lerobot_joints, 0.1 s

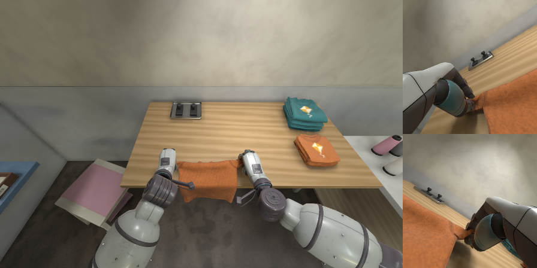R joints 26 53 -49 124 134 52 -89, 597 -196 38, 67 4 -74, 74 5 67, 0, tips 21 50 153, 31 64 155, 6 62 155. L joints 13 17 -23 128 -26 -64 41, 579 137 35, 40 6 -91, -90 -14 -41, 0, tips 21 -50 153, 29 -68 155, 5 -65 154. Torso joints 489. Base. Head 0 48. Camera 189 0 673, 67 0 -74, 0 -100 0
{"right_j1.pos": 26.3, "right_j2.pos": 53.4, "right_j3.pos": -49.2, "right_j4.pos": 123.8, "right_j5.pos": 134.0, "right_j6.pos": 51.8, "right_j7.pos": -89.0, "right_grip.pos": 0, "right_thumb_x.pos": 21.4, "right_thumb_y.pos": 49.8, "right_thumb_z.pos": 152.8, "right_index_x.pos": 30.9, "right_index_y.pos": 63.9, "right_index_z.pos": 155.0, "right_middle_x.pos": 6.5, "right_middle_y.pos": 61.8, "right_middle_z.pos": 155.0, "left_j1.pos": 12.9, "left_j2.pos": 17.0, "left_j3.pos": -23.1, "left_j4.pos": 128.2, "left_j5.pos": -25.5, "left_j6.pos": -64.2, "left_j7.pos": 41.4, "left_grip.pos": 0, "left_thumb_x.pos": 20.6, "left_thumb_y.pos": -50.0, "left_thumb_z.pos": 152.8, "left_index_x.pos": 29.0, "left_index_y.pos": -68.0, "left_index_z.pos": 155.1, "left_middle_x.pos": 4.9, "left_middle_y.pos": -64.9, "left_middle_z.pos": 153.5, "t1.pos": 489.1, "forward.pos": 0.0, "left.pos": 0.0, "turn_left.pos": 0.0, "pan.pos": 0.0, "tilt.pos": 48.0}

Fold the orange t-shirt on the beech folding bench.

{"right_j1.pos": 27.9, "right_j2.pos": 52.4, "right_j3.pos": -49.2, "right_j4.pos": 122.4, "right_j5.pos": 135.3, "right_j6.pos": 51.6, "right_j7.pos": -89.9, "right_grip.pos": 0, "right_thumb_x.pos": 24.3, "right_thumb_y.pos": 76.7, "right_thumb_z.pos": 141.4, "right_index_x.pos": 28.9, "right_index_y.pos": 45.8, "right_index_z.pos": 146.8, "right_middle_x.pos": 6.6, "right_middle_y.pos": 51.9, "right_middle_z.pos": 150.0, "left_j1.pos": 15.4, "left_j2.pos": 16.3, "left_j3.pos": -22.8, "left_j4.pos": 126.9, "left_j5.pos": -23.2, "left_j6.pos": -67.0, "left_j7.pos": 39.8, "left_grip.pos": 0, "left_thumb_x.pos": 25.0, "left_thumb_y.pos": -76.4, "left_thumb_z.pos": 141.8, "left_index_x.pos": 28.7, "left_index_y.pos": -48.7, "left_index_z.pos": 146.9, "left_middle_x.pos": 5.9, "left_middle_y.pos": -58.0, "left_middle_z.pos": 150.3, "t1.pos": 489.1, "forward.pos": 0.0, "left.pos": -0.1, "turn_left.pos": 0.0, "pan.pos": 0.0, "tilt.pos": 47.9}
